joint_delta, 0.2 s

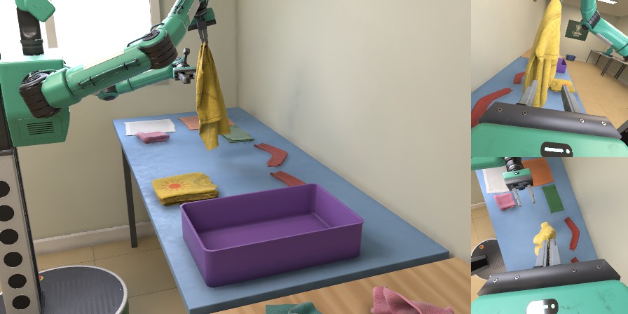R joints 111 19 -77 73 103 -84 -25, 680 0 511, 27 42 -87, 96 -17 22, 3. L joints 57 45 -42 80 139 -71 -69, 668 200 323, 0 -99 -12, -100 0 0, 50. Torso joints 637. Base. Camera 166 -1900 740, 30 89 -34, 95 -32 -2

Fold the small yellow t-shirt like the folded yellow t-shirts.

R498500504506488502441499 L498498501500501502500500 B500500500
